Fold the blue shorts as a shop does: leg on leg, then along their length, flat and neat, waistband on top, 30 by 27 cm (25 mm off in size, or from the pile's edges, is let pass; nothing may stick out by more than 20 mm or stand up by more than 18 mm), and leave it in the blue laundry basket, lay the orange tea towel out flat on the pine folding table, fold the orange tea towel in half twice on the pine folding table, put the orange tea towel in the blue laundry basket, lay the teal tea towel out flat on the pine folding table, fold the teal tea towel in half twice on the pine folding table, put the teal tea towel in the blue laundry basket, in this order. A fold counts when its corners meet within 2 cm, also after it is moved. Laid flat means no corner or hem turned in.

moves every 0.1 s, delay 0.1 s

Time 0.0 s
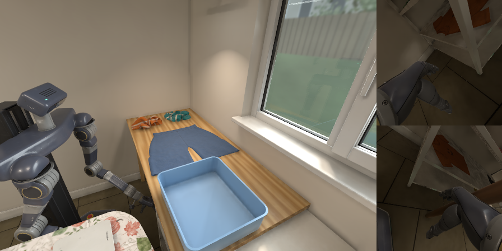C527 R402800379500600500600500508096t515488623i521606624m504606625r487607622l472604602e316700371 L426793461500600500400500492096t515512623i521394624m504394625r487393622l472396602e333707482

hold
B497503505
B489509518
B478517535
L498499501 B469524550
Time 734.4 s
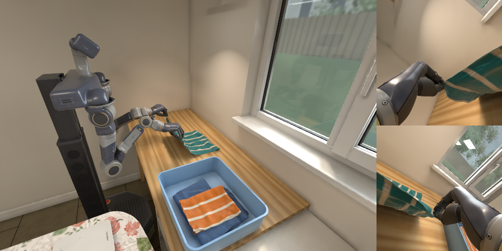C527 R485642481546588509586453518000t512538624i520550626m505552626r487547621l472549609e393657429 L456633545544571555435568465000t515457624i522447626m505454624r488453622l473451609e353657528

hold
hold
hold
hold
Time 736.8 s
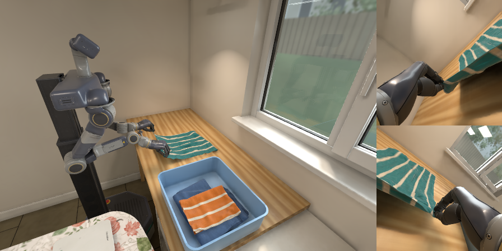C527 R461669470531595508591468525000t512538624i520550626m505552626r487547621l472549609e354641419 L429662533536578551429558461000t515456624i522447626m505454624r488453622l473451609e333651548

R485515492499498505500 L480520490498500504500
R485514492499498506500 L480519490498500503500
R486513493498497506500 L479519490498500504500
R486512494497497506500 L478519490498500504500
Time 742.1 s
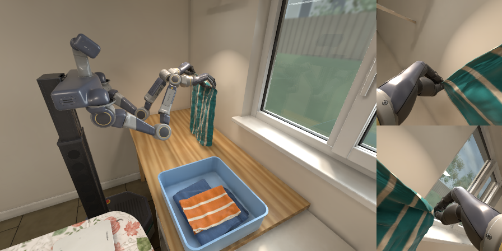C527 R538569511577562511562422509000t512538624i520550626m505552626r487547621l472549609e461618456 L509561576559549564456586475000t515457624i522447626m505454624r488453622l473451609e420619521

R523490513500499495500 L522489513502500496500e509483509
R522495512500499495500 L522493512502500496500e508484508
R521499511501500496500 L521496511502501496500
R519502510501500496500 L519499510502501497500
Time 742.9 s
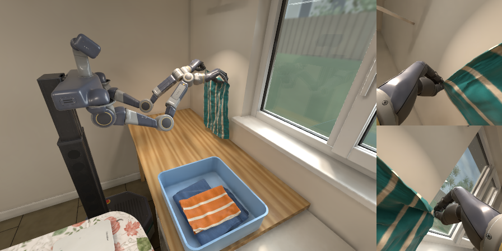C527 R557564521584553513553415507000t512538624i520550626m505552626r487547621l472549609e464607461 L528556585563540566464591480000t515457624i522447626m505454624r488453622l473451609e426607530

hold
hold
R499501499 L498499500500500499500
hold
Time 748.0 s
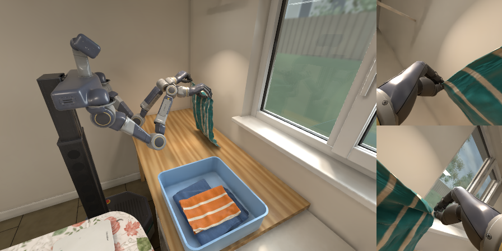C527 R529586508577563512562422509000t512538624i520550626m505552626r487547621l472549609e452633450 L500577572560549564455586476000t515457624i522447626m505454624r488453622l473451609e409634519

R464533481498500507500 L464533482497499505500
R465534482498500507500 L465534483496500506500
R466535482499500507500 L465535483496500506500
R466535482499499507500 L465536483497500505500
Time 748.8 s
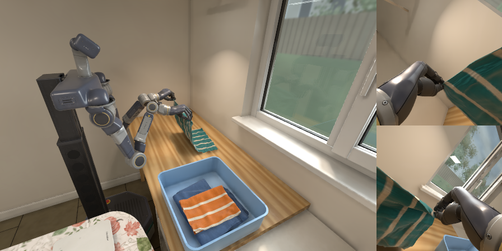C527 R496619492561578511577438514000t512538624i520550626m505552626r487547621l472549609e418655435 L468610556551563559443576469000t515456624i522447626m505454624r488453622l473451609e370655520

R468536483498499507500 L466537484497499505500
R469535483498499507500 L466537483497499505500
R469536484498498507500 L467537484497500505500
R470536484498498507500 L468538484497500504500
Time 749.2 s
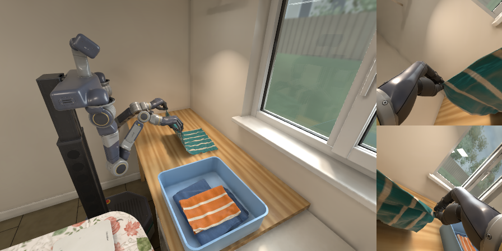C527 R482635485552585511583447517000t512538624i520551626m505552626r487547621l472549609e391657428 L453627549546568557437570466000t515456624i522447626m505454624r488453622l473451609e350657530

R470536484498499508500 L468538484497500504500
R471537484498499508500 L468538484497500505500
R474535486498498507500 L471536485497500505500e476490526
R484521491 L482523491
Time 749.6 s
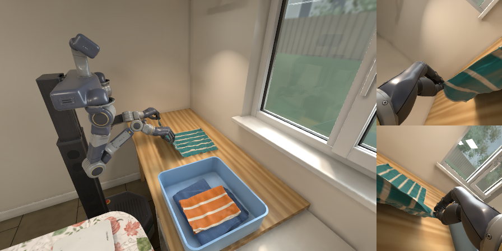C527 R469652478542590509588457521000t512538624i520551626m505552626r487547621l472549609e367649422 L439643542542573554433565464000t515456624i522447626m505454624r488453622l473451609e335653542

R494506497 L493508497
L499501499500499501500
hold
R500500499
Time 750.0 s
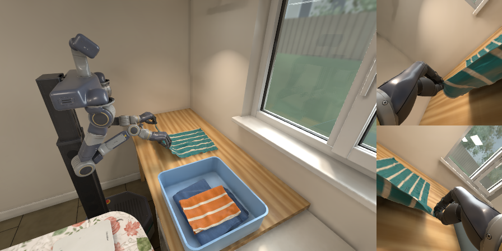C527 R466656477540591509589459522000t512538624i520551626m505552626r487547621l472549609e364648421 L436647541540574553432563463000t515456624i522447626m505454624r488453622l473451609e334653543

L499500500
hold
R499501499500500501500 L498501499
R494509496500499502500 L492509496499500501500
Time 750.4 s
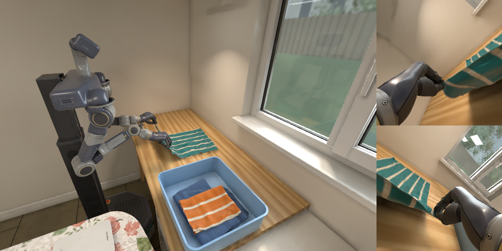C527 R466656477540591509589459522000t512538624i520551626m505552626r487547621l472549609e364648421 L436647541540574553432563463000t515456624i522447626m505454624r488453622l473451609e334653544

R488517493499499503500 L486517493499500502500
R485520493498498504500e479487496 L483520492499500503500
R485520493499498505500e482487496 L482520492498500503500
R486519492499498505500 L482520492498500503500
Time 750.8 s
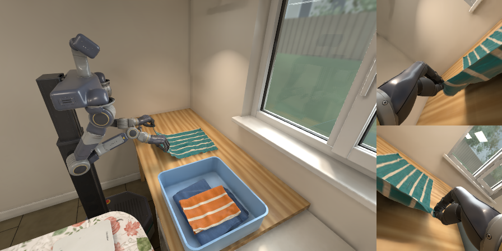C527 R461663475534593509590464524000t512538624i520551626m505552626r487547621l472549609e356643419 L430655538538577552430560462000t515456624i522447626m505454624r488453622l473451609e330650548

R487518493498498505500 L483520492499500503500
R487517493498498504500 L483521491499500503500
R488516493499499504500 L483521491498500503500
R489516494499499505500 L483520492498500503500
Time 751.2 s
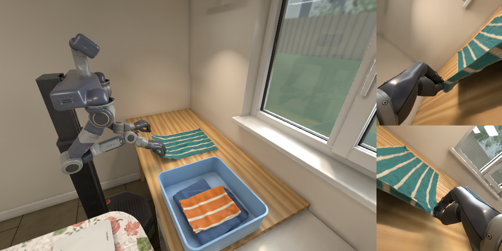C527 R455671472528596508592471527000t512538624i520551626m505552626r487547621l472549609e351638416 L422664534534579551428557461000t515456624i522447626m505454624r488453622l473451609e328648552

R489516495498498506500 L483521493498500503500
R489514495498497506500 L484520492498500504500
R490512494498498506500 L483520491498500504500
R489510493498498505500 L482520491497500504500
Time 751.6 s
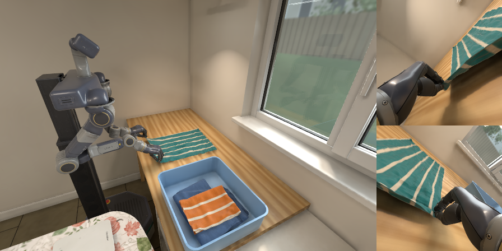C527 R450677470520598507593479530000t512539624i520551626m505552626r487547621l472549609e351637414 L415672531531582549425553459000t515456624i522447626m505454624r488453622l473451609e326646554

R488507494498498505500 L483518492497500504500
R493503497 L490511495
R498501499
L500500500500500501500
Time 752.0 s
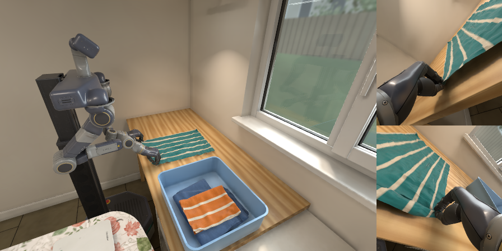C527 R446680468513599505593486533000t512539624i520551626m505553626r487547621l472549609e350635412 L409680528527585546423548458000t515456624i522447626m505454624r488453622l473451609e325645555

hold
R500500500500499500500
hold
hold
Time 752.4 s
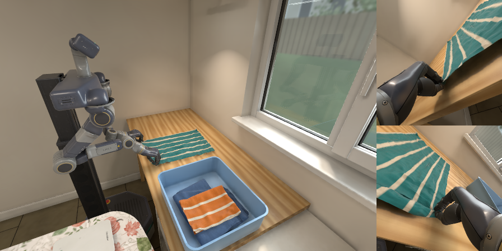C527 R446681468513599505593486534000t512539624i520551626m505553626r487547621l472549609e350635412 L409680528527585546422547458000t515456624i522447626m505454624r488453622l473451609e325646555

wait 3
R500500499
hold
hold
Rt506528487i499482492m500490495
R499501499499500501500t505517493i500492496m500498497r499508501l498506501
R498501499499500502500t503495499i501511500m499513499r499520502l497517502
R497501499499500503500t503479501i500523500m500519500r500527501l499524501
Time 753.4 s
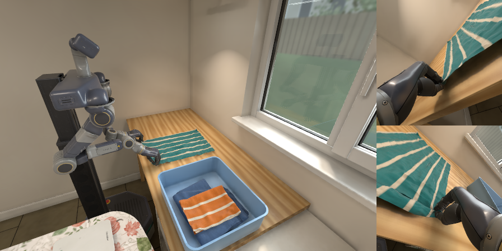C527 R445681467512599504593488534000t512540623i521553626m504556625r486555622l471555611e350636412 L409680528527585546422547458000t515456624i522447626m505454624r488453622l473451609e325646555

R497500499499500503500t503475501i499522500m500522500r500519500l502523499
R498500499499500503500i500516499r502508498
R497501499499500503500t500489500i500508499m500507499r501506499l502507499
R497500499499500502500t500494500l500504499
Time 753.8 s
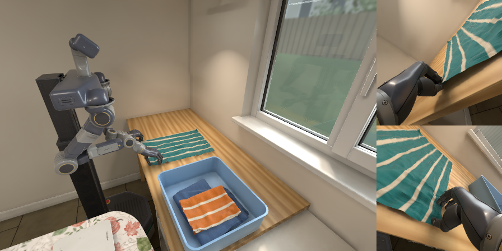C527 R444681467508600503594492534044t515517624i521575625m504577626r487573622l472577610e351637412 L409680528527585546422547458000t515456624i522447627m505454624r488453622l473451609e325645555

R497500499499500502500
R497500498t500497500
R497500498t500499500
R497501499t500502500
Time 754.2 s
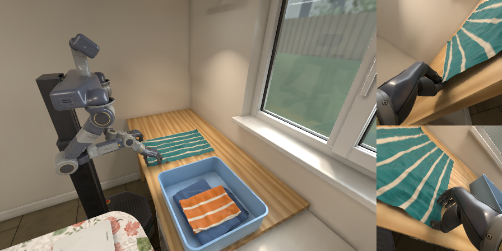C527 R443681466505600502594494534050t515513624i521578625m504577625r488577622l472580609e352637412 L409680528527585546422547458000t515456624i522447627m505454624r488453622l473451609e325645555

R497501499t500505500i500499500r500495500l500495500
R496502499t501509500i500497500m500499500
R497502499t501509500i500496500m500498500l500495500
R497501498t500499500i500501500m500500501r500504500l500503500 L501500499
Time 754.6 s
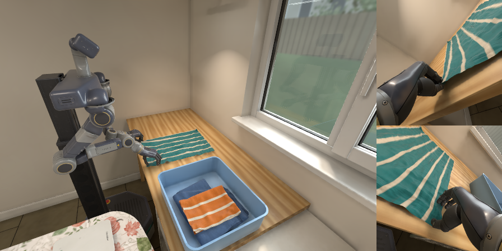C527 R441681466505600501594495534041t515520624i521575625m504577625r488573622l472575609e350635411 L409680528527585546422547458000t515456624i522447627m505454624r488453622l473451609e325645555

R497501498m500501500
Rt500494500m500501500
Rt500494501
hold
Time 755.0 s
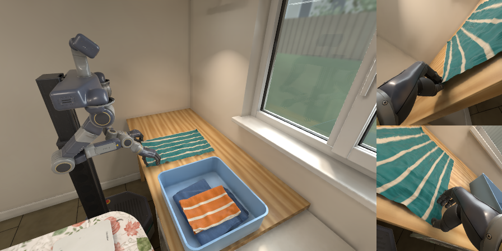C527 R441681466505600502594494534045t515518624i521577625m504577625r488578622l472579609e349634411 L409680528527585546422547458000t515456624i522447627m505454624r488453622l473451609e325646555

R499501500
hold
Rt501497500
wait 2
L500498501499500500500t503477489i498518493m499504498r500497500l499497500
L501497503t501497497i499501499m499492501r499486502l498492501
L500498502499500501500t501518501i501484500m499476502r499477501l498479501
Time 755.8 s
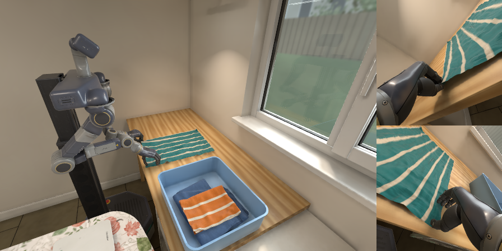C527 R441681466505600502594494534047t515515624i521577625m504577625r488578622l472579609e349634411 L409679529527585545422547458000t514456624i519446626m505453624r488452622l472450609e325645555

L499499500498500501500t502526501i503479500m499474503r499476501l501477500
L498500499t501527501i501479499m500483501r501486499l501481499
Rt500499501 L498500499499501500500t500515500m500489500r501492499l501490499
L498500499498501501500i500496499m500494499r501495499l501494499
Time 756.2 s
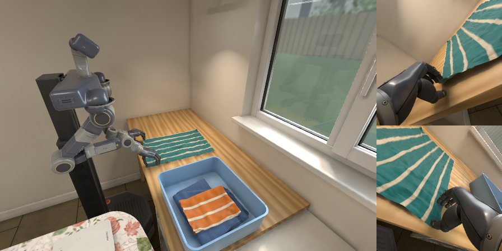C527 R440681466505600502594494534047t515515624i521577625m504577625r488578622l472579609e349634411 L409679529526586544422545457033t515476625i521428626m504429626r487428623l472427610e324645556

L498501500t500507500
L498500500499500501500
L498500500499501501500t500507500l500499500
L498500500499501500500
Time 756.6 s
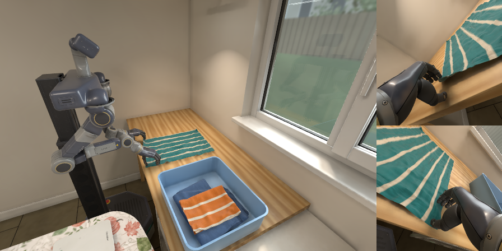C527 R440681466505600502594495534047t515516625i521577625m504577625r488578622l472579609e349634411 L408679529525587541421543456043t515481624i521424625m504423625r488423622l473421609e323644556

L498499500498501500500t501505501
L498499499
Rt500499499 L498499500499500501500
L498499500499500501500e501499504
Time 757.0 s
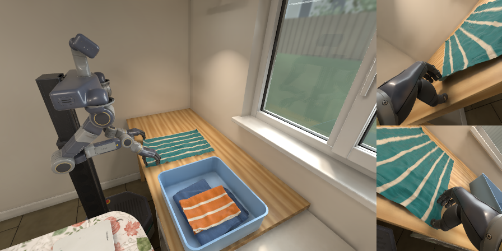C527 R440681466505600502594495534047t515516625i521577625m504577625r488578622l472579609e349634411 L407678529525589539420542456046t515484624i521424625m504423625r488423622l473421609e322643558

L499499500499500500500t500502500
hold
Rt501500500 Lt500498500
Lt500497500
hold
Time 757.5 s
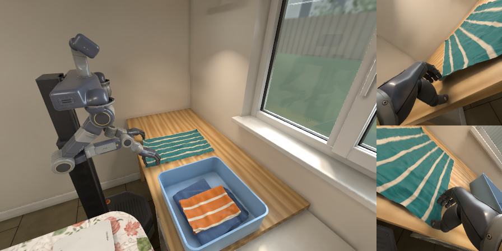C527 R440681466505600502594495534047t515516624i521577625m504577625r488578622l472579609e349634411 L407678529525589538420541456047t516485625i521424625m504423625r488423622l473421609e322643558

R500500500 L500499500499501500500
R500492500t501500501 L501492500497503502500
R501484501t500500501 L502484501494504503500
R502480501501499499500 L504481501493504503500
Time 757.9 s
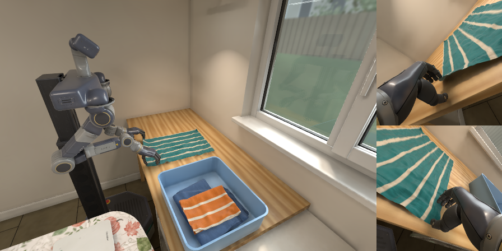C527 R440679466505600502594495534047t516516624i521577625m504577625r488578622l472579609e349634411 L407676529524591534418538457045t516484625i521424625m504423625r488423622l473421609e322642559

R502480501501499498500 L505481502493503503500
R502480501501498497500 L506482502492503503500
R503480502502497496500 L507483502492503503500
R503481503502497496500 L508484503493503503500
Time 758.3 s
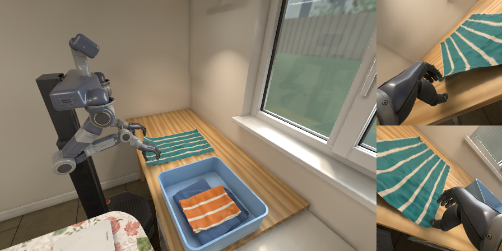C527 R442669467510599504593490537047t515516625i521577625m504577625r488578622l472579609e350635410 L410667529520596520414527457045t516484625i521424625m504423625r488423622l473421609e319640559

R503481504502497496500 L510484503493503503500
R504481505502496496500 L511484503492503503500
R504483505501497496500 L511486503493502502500
R503490503 L507492502496501501500
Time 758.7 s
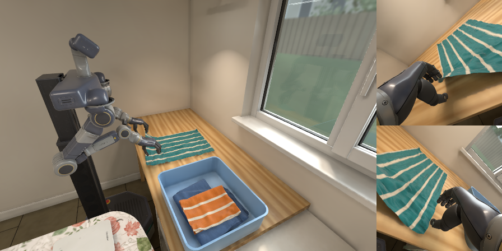C527 R444661469516599507590483541047t515516625i521577625m504577625r488578622l472579609e352636409 L414660530516598509411518458045t516484625i521424625m504423625r488423622l473421609e320644553

hold
hold
L499500499500500500500
hold
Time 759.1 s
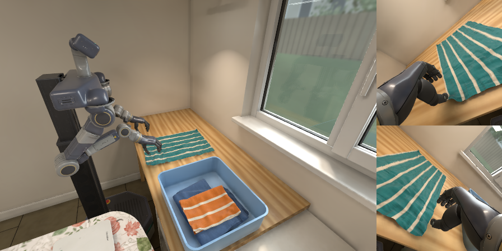C527 R444660469516598507590483541047t515516625i521577625m504577625r488578622l472579609e353637410 L415660530516598507411517458045t516484625i521424625m504423625r488423622l473421609e320644552

Lt499499500i500501500m500501500r500501500l500501500
L507499502t499491500i500509500m500510500r500510500l500510500
L517500506500498499500t500488500i500512500m500512500r500513500l500513500
L526500509501497499500t500488500i500512500m500513500r500513500l500512500
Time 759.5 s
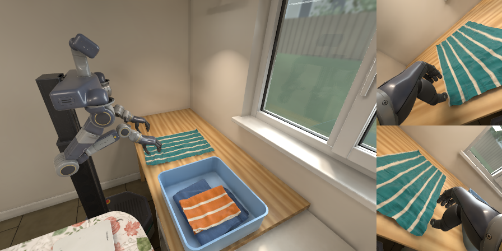C527 R444660469516598507590483541047t515516625i521577625m504577625r488578622l472579609e353637410 L417660531516598507411518458036t515479625i521428626m504428626r488428622l472426609e321645551

L532500510501497499500t500488500i500512500m500512500r500509500l500511500
L536501511501496499500t500491500i500506500m500506500r500506500l500505500
R500499500501499500500 L539501513501495498500t500496500i500505500m500505500r500505499l500505500
L542501513501496498500t500498499i500503499m500502499l500502500
